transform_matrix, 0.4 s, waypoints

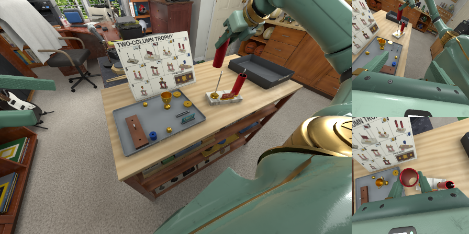R 485 -492 297, 64 -10 -77, -16 -99 -1, 38. L 429 58 327, -17 -92 -36, -98 12 15, 110. Camera 170 -45 455, 54 -38 -76, -58 -82 0
right matrix: 0.754 -0.164 0.636 0.485 -0.130 -0.986 -0.100 -0.492 0.644 -0.007 -0.765 0.297; gripper: 0.038
left matrix: 0.099 -0.981 -0.167 0.429 -0.383 0.117 -0.916 0.058 0.918 0.154 -0.365 0.327; gripper: 0.110

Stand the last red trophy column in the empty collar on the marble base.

right matrix: 0.747 -0.181 0.639 0.473 -0.140 -0.983 -0.115 -0.528 0.650 -0.004 -0.760 0.285; gripper: 0.028
left matrix: 0.098 -0.981 -0.167 0.429 -0.384 0.117 -0.916 0.058 0.918 0.154 -0.366 0.327
